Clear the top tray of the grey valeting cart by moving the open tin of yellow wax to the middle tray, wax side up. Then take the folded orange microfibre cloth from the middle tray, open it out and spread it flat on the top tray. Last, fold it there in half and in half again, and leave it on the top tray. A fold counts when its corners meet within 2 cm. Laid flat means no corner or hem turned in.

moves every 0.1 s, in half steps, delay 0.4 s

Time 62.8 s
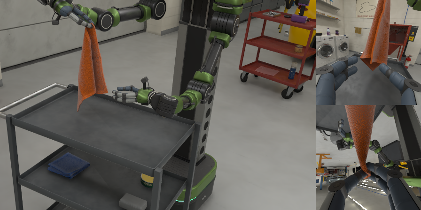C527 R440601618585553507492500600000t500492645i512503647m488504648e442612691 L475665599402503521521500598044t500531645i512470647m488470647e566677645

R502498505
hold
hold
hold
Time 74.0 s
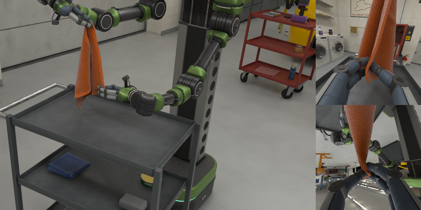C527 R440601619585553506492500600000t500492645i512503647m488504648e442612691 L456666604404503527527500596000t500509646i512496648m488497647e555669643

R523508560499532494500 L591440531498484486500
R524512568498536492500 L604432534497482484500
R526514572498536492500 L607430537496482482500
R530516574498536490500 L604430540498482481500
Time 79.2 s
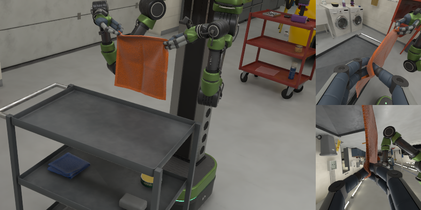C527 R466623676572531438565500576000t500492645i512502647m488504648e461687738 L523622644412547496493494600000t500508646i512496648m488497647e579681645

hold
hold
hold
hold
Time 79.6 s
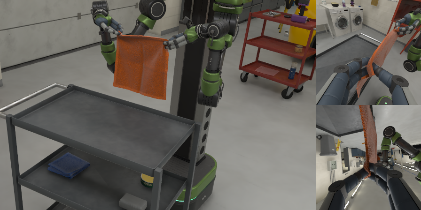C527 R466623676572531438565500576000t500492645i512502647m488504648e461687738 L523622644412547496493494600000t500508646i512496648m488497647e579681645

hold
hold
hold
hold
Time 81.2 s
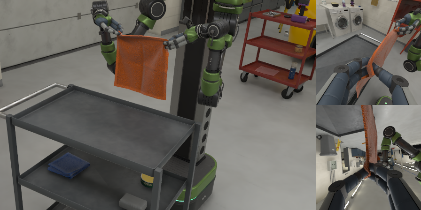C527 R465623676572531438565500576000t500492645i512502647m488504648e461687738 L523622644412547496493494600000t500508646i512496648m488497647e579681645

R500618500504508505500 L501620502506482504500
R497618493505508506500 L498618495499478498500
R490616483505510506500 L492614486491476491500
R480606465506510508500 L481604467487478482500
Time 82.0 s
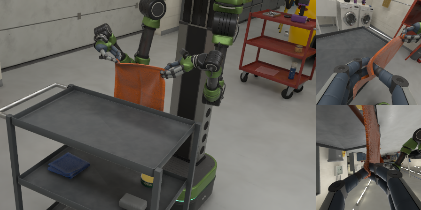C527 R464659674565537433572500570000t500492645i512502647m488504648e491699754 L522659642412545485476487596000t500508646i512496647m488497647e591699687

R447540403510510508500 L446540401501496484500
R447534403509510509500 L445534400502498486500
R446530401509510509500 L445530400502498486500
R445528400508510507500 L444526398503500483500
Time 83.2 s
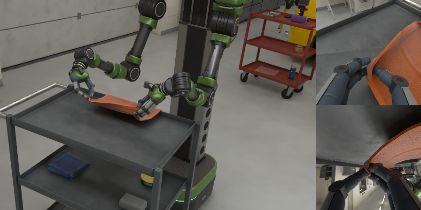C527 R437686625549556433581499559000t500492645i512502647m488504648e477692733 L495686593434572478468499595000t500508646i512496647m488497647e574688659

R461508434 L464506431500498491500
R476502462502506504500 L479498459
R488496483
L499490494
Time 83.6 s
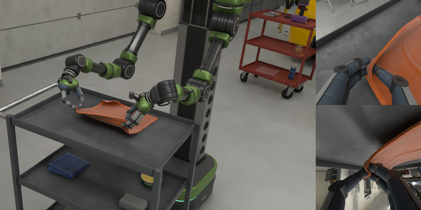C527 R427691607544560433584499554000t500492645i512502647m488504648e470684720 L485691575442579482469499595000t500508646i512496647m488497647e564674643

L501490497500498500500
hold
hold
R494502496500502500500t500525485i500481489m500478488 L497500493t500475485i500522488m500520489
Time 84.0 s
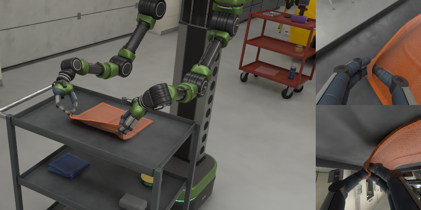C527 R423693600541562433585500552000t500492645i512502647m488504648e467678714 L481693568444581482469500595000t500508646i512496647m488497647e559665636

R491510489501504502500t500515491i500491494m500488493 L494508487t500485491i500512493m500510493
R490516483503504501500t500495498i500511499m500508498 L491516480t500505498i500492498m500490499
R489518481503504501500t500483500i500520500m500521499 L490518478t500519500i500478499m500482499
R489518481503504501500t500477501i500522500m500524500 L490518478t500522501i500475500m500474501
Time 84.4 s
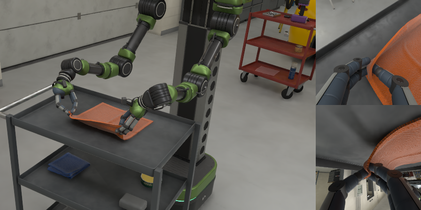C527 R423693600541562433585500552000t500492645i512502647m488504648e467678714 L481693568444581482468500595000t500508646i512496647m488497647e559665636

R493518484503504501500i500519500 L490514483m500479501
R496510491t500491500i500511500m500509500 L493508490t500507500i500491500m500489500
R498502496501502502500t500498500i500505500m500502500 Lt500501500i500498500m500497500
hold
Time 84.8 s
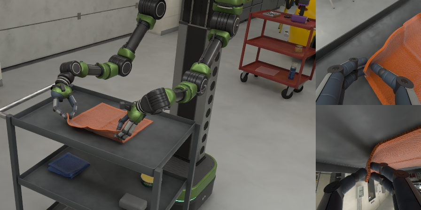C527 R422697596539563433586500550015t500483645i512514646m488515646e466677712 L479697565444581482468500595016t500518645i512485646m488487646e558662634

hold
R500496500 L503498501
R497498499 L504498498
R495498498 L503498497
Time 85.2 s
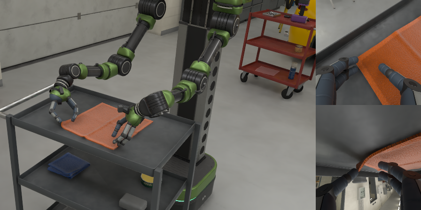C527 R420699595538564433587500549041t500470645i512528646m488528647e465675710 L478699562444581481468500595041t500530645i512472646m488472646e557659632

R495498498 L503496497
R495496498 L503496497
R496498500 L505496496
R496498500 L505498496
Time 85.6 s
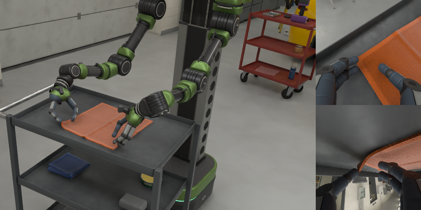C527 R420699594537564433587500549040t500471645i512528646m488528647e465675710 L478699562444581481468500595040t500529645i512472646m488472647e557658632

R495498498 L505498496
R495496498 L505498496
R495496498 L503498497
R496498500 L503498497
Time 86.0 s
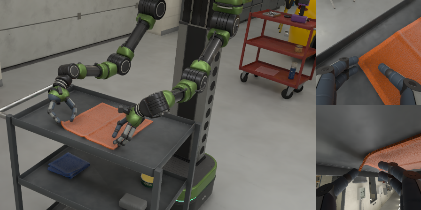C527 R419699594537564433587500549040t500471645i512528646m488528647e465674709 L478699561444581481468500595040t500529645i512472646m488472647e557657631

R496498500 L503498497
R496500500 L505498496
R495498498 L505498496
R495498498 L505498496
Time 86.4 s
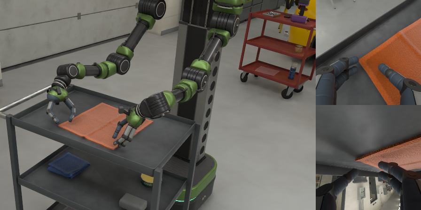C527 R418699593537564433587500549040t500471645i512528646m488528647e464673708 L479699560444581481468500595040t500529645i512472646m488472647e557656630

R495498498 L503496497
hold
hold
hold
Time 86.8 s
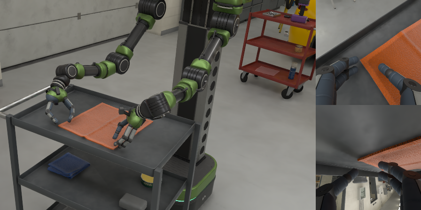C527 R417699592538564433587500549040t500471645i512528646m488528647e463672708 L479699558444581481468500595040t500529645i512472646m488472647e557655629

hold
hold
R503496501
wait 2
R502486510495506485500 L504480505501490497500
R503474516492514468500 L505460506502480495500
R504462523488522450500 L507442510503470492500
R506458523486526440500 L503436512505462491500
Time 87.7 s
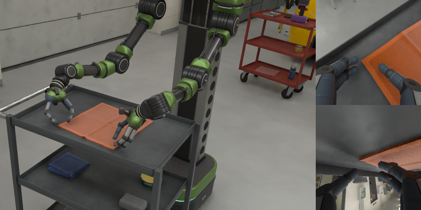C527 R416699592537564433587500549040t500471645i512528646m488528647e463671707 L479699558444581481468500595040t500529645i512472646m488472647e557654628

R508460523486530432500 L498444514507456492500
R508462518486532427500 L490456516507454492500
R509464516487534424500 L483464516508454494500
R512466512488536422500 L482468517507454492500
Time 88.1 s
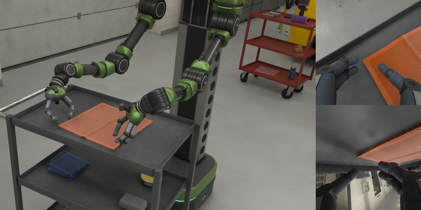C527 R417695594542555428590488543040t500471645i512528646m488528647e462673709 L480693558449583477459500591040t500529645i512472646m488472647e557658631

R512470512490538421500 L482468517508454494500
R514470511491540418500 L482468517508454494500
R515472509493542417500 L482470517508454494500
R516474506494542415500 L483470516506456493500
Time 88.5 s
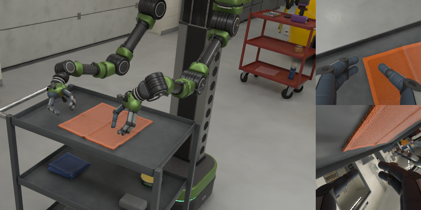C527 R418688597545529416584453528040t500471645i512528646m488528647e463677714 L479685560461586468435499576040t500529645i512472646m488472647e555662636

R515478504496544414500 L484474514506462493500
R515480504498546413500 L490480511505472496500
R514482502502548413500 L494488507504484498500
R515482500504548412500 L500494504500492500500
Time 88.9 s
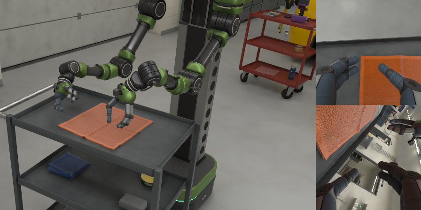C527 R420682598531505405556418514040t500471645i512528646m488528647e467682719 L476680563474590464416498555040t500529645i512472646m488472647e551663639

R514484498505550414500
R513484499507550413500
R512488497509552414500
R511490495512552415500
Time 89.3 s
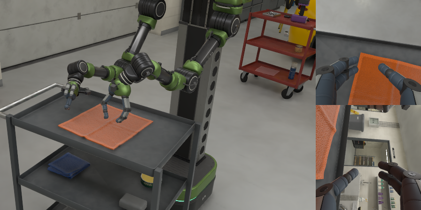C527 R422678598502494400509401506040t500471645i512528646m488528647e473686722 L473676565484591463408500538040t500529645i512472646m488472647e548662641

R508490494513552417500
R508490494516552420500
R506492495517552422500
R506494495520550423500
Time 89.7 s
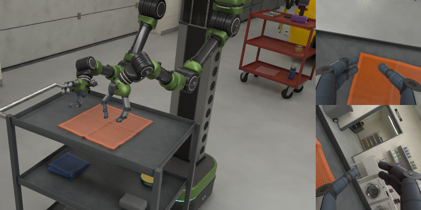C527 R423676598471505404459409507040t500471645i512528646m488528647e477687721 L473676565485591462407500537040t500529645i512472646m488472647e547662641

R506494493521550425500
R506496493522550428500
R503496492522550433500
R501496493524548436500
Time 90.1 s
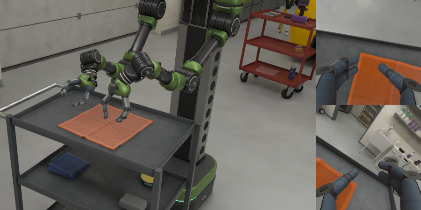C527 R424676597452533419424438520040t500471645i512528646m488528647e476683714 L473676565485591462407500537040t500529645i512472646m488472647e547662641

R501496493525546438500
R502496495524544443500
R501498497521538451500
R501498497517532461500
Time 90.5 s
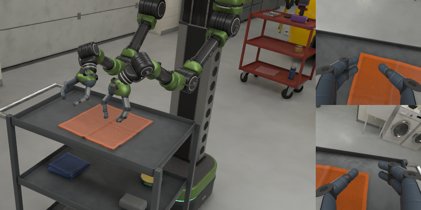C527 R425676596452565441413471540040t500471645i512528646m488528647e473674704 L473676565485591462407500537040t500529645i512472646m488472647e547662641

R502498499511520475500
hold
hold
hold
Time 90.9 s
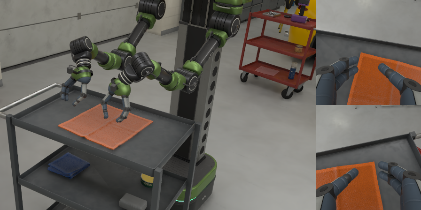C527 R425676595466587464420494560040t500471645i512528646m488528647e468662695 L473676565485591462407500537040t500529645i512472646m488472647e548662641

R501500502 L503500501
R501510502e499508498 L503508501e498504496
R501526502e499524498 L501526502e498522496
R501542502e499540498 L501544502e498538496
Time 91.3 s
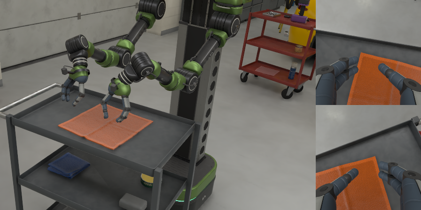C527 R425676594473592471426499567040t500471645i512528646m488528647e466658693 L473676565485591462407500537040t500529645i512472646m488472647e548662641

R501552502e499548498 L501554502e499546498
R501552502e499548498 L501552502e499546498
R501542502e499544498 L501542502e498542496
R501524502e498528496 L501524502e496526495
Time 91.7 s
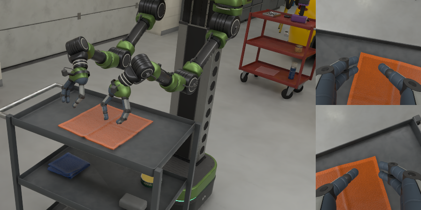C527 R425679595473592470425499567040t500471645i512528646m488528647e466660693 L474679565485591462407500537040t500529645i512472646m488472647e548664641

hold
hold
R502498504
hold
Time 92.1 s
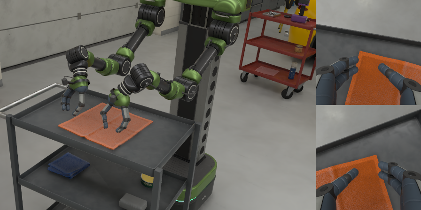C527 R425688594473592470425499567040t500471645i512528646m488528647e466669693 L473688565485591462407500537040t500529645i512472646m488472647e548673641

hold
R496512495507498497500 L498512496506500495500
R490526487514498492500 L495526489516498491500
R485542481520498486500 L491542480524498485500
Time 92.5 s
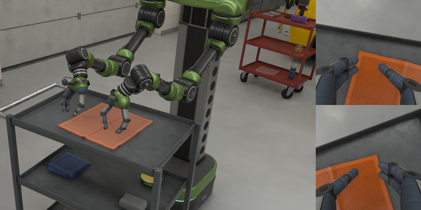C527 R425689595473592470425499567040t500471645i512528646m488528647e466671693 L473689565485591462407500537040t500529645i512472646m488472647e547674641

R484554479526498484500 L490552478527498483500
R489552485522500486500 L493552485525498487500
R496544495517500488500 L498544495518498492500
R501532502509500491500 L503532501511498495500
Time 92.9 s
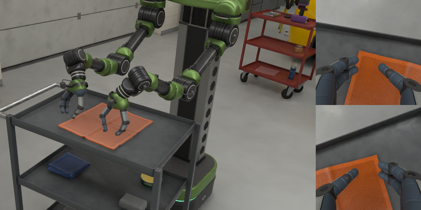C527 R424692593476594475425498566040t500471645i512528646m488528647e465668691 L473692564488594467407501536040t500529645i512472646m488472647e547672640

R502522504 L503522503505500498500
hold
hold
hold
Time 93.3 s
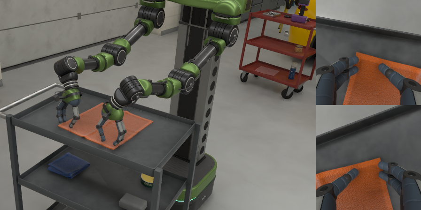C527 R422701590484598487424496565040t500471645i512528646m488528647e460652685 L472701561496598481407504536040t500529645i512472646m488472647e543660634

R502504505 L501504502
hold
hold
R503504503t500504500i500496500m500496500 L500504504t500496500i500504500m500504500
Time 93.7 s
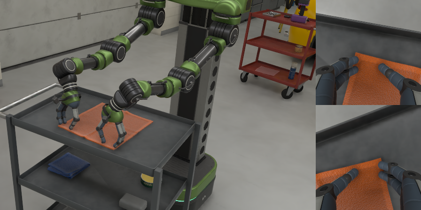C527 R422703590486598488424497565040t500471645i512528646m488528647e459648684 L472703561497598482407504536040t500529645i512472646m488472646e543658633

R507504501m500495500 L498504505t500495500i500505500m500505500
R509504500t500504500i500496500 L496504506t500495500
R509504500t500504500i500496500m500495500 L495504504t500495500i500505500m500505500
R509504500t500504500i500496500m500496500 L495504504t500495500i500505500m500504500
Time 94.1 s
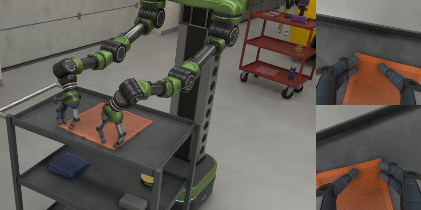C527 R422703590486598488424497565040t500471645i512528646m488528646e459648684 L472703561497598482407504536040t500529645i512472646m488472646e543658633

R509504500t500504500i500496500m500496500 L494504507t500495500m500504500
R509504500t500504500i500496500m500496500 L494504507t500495500i500505500m500504500
R509504500t500504500i500496500m500496500 L496504506t500495500i500505500m500504500
R509504500t500504500i500496500 L496504506t500495500m500504501
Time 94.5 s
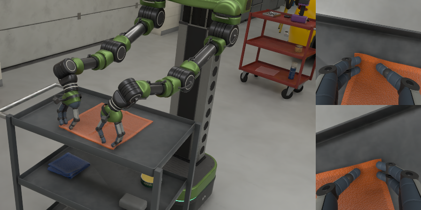C527 R423703590486598488424497565031t500476645i512523646m488523646e460648684 L471703561497598482407504536029t500524645i512478646m488477646e542658633

R509504500t500504500i500496500m500497500 L496504506t500495500i500505500
R509504500t500504501i500496501m500497501 L494504507t500495500i500505500m500504501
R509504500t500504500i500496500m500497501 L494504505t500495500i500505500m500505500
R509504500t500504500i500495500m500497501 L494504505t500494500i500505500m500505500
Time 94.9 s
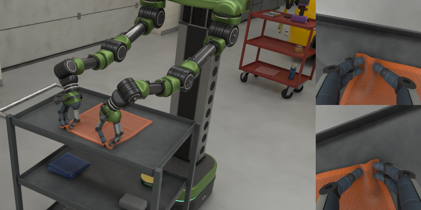C527 R424703589486598488424497565022t500480645i512519646m488519646e460647683 L470703562497598482407504536019t500518646i512483646m488481646e541657633

R509504500t500505500i500495500m500496500 L494504507t500494500i500505500m500505500
R509504500t500505500i500495500m500496500 L496504506t500494500i500505500
R509504500t500505500i500495500m500496500 L496504506t500494500i500505500m500504501
Rt500505500i500495500m500496501 Lt500493499i500506499m500504500
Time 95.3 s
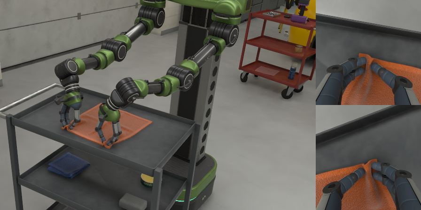C527 R425703588486598488424497565013t500484645i512514647m488516646e461646683 L468703563497598482407504536009t500513646i512488647m488486646e541657633

Rt500505500i500494500 Lt500498499i500507499m500505500
Rt500505500i500493500m500496501 Lt500496498i500504498m500501499
Rt500501499i500492499m500495500 Lt500487494i500511495m500508497
Ri500491498m500494500 Lt500477488i500517491m500515493
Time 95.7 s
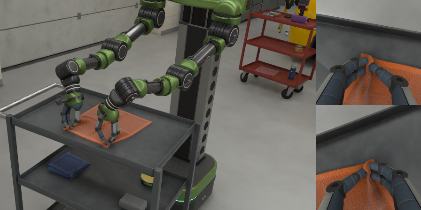C527 R426703587486598488424497565004t500489646i512510647m488511646e461646682 L467703563497598482407504536002t500509647i512491648m488489647e540656634

Rt500508497i500492496m500495498 Lt500471483i500522488m500520490
Rt500519492i500486493m500489495
Rt500527486i500480489m500484491 Lt500473484m500519491
Rt500528484i500477487m500481490 Li500522489
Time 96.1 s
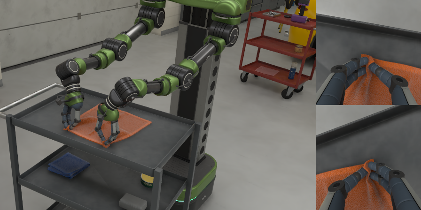C527 R426702587485598488424497565002t500489647i512507649m488509647e461645682 L467703563497598482407504536000t500509646i512492648m488490646e540656634

hold
Rm500482491
R502498505498500501500 L502496504498500501500
R503478507494498505500 L505476506493500503500
R505452511486496508500 L509452509485500507500
R508416514476494515500 L513416514475500513500
R510388517469494519500 L516390517466502518500
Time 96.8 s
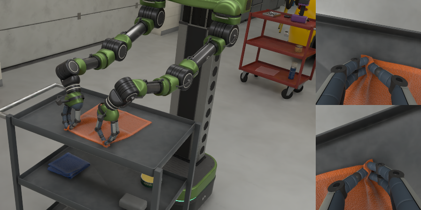C527 R426703587486598488424497565000t500491646i512506648m488507646e461645682 L467703563497598482407504536000t500508646i512492647m488491646e540656634

R507374516464492523500 L516372515463502519500
R504370509465494525500 L511370510462500517500
R498370501465496525500 L505370502461500516500
R497370493467498524500 L500372496461500516500
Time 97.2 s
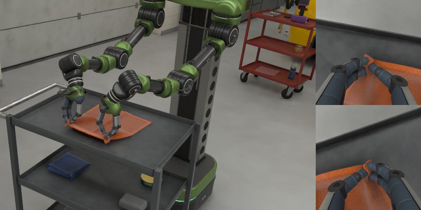C527 R426693588480596478423498563000t500491646i512506648m488507646e463657686 L468693564492596472407502536000t500508646i512492647m488492646e542663637

R493372490467498524500 L498370490463500515500
R493372485470498525500 L493372485463500515500
R488374479468500526500 L489374476462500513500
R483376468468500526500 L483378468462500513500
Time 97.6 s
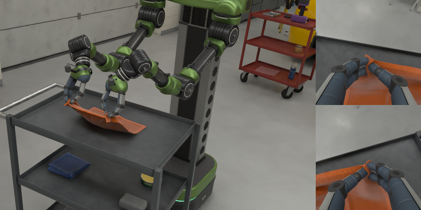C527 R427670589468585458421500561000t500491646i512506648m488507646e466666690 L470670565481585451407500536000t500508646i512492647m488492646e544670641

R475386454467500524500 L477386454461500516500
R468394440467500524500 L468396440461500516500
R460412426467500524500 L460410426461500516500
R453424416467500524500 L454422413462498513500
